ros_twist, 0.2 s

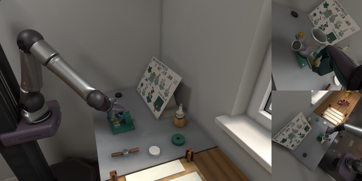R 472 -154 102, 0 -1 -100, 82 58 0, 14, tips 15 27 124, 15 67 125, 6 43 74, -10 41 66, -21 39 59. Base. Camera 403 -882 700, 22 84 -50, 96 -28 -5

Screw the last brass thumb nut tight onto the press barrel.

twist: {linear: {x: 0.000, y: 0.000, z: 0.000}, angular: {x: 0.00, y: 0.00, z: 0.00}}
gripper: {position: 0.000}
thumb: {thumb_x: 0.000, thumb_y: 0.019, thumb_z: -0.004}
index: {index_x: 0.004, index_y: -0.025, index_z: -0.008}
middle: {middle_x: 0.000, middle_y: 0.000, middle_z: 0.000}
ring: {ring_x: 0.000, ring_y: 0.000, ring_z: 0.000}
little: {little_x: 0.000, little_y: 0.000, little_z: 0.000}
cmd_vel: {linear: {x: 0.000, y: 0.000}, angular: {z: 0.00}}
